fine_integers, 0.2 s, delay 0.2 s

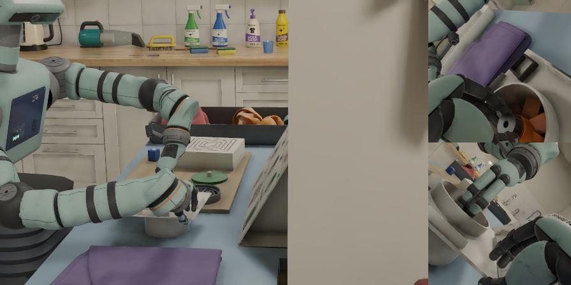R 595 -223 872, 4 49 -87, 7 87 50, 22, tips 13 22 104, 18 56 105, 3 57 105. L 528 -141 882, 1 1 -100, 1 100 1, 17, tips 12 -25 104, 20 -55 105, 3 -54 104. Base. Camera 953 -1605 1400, -20 95 -25, 98 20 -2
59523,-22314,87217,1249,30125,7990,2176,1260,2215,10429,1772,5624,10543,345,5679,10499,52827,-14124,88194,160,31334,98,1677,1204,-2510,10388,1976,-5537,10517,314,-5357,10436,0,0,0

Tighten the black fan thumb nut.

59498,-22347,87223,1247,30125,7997,2232,1294,2196,10486,1770,5642,10547,348,5684,10496,53002,-14152,88026,9188,30025,-23,269,1534,-3583,10101,1701,-4663,10217,362,-5106,10337,-4,10,4
